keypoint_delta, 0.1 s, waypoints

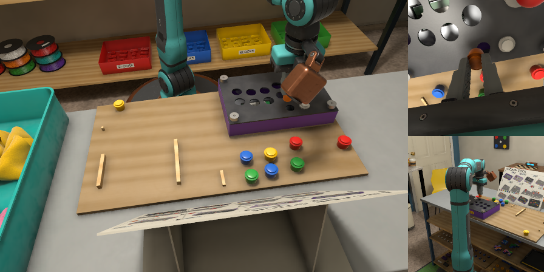R 196 474 566, -1 100 0, 99 1 12, 17. Camera 610, -4 75 66, 100 6 0

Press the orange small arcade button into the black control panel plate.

R513514496511500501493500499
